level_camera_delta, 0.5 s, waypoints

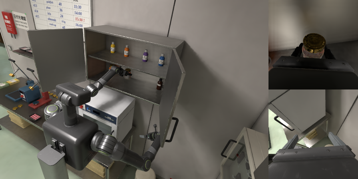R 224 1090 1015, -51 62 59, 83 18 53, 110. L 6 661 1439, 60 43 68, 75 0 -66, 69. Camera 2194, 5 51 86, 99 -10 0

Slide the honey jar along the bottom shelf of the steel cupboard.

R500500499500500500500 L565499402500500500490
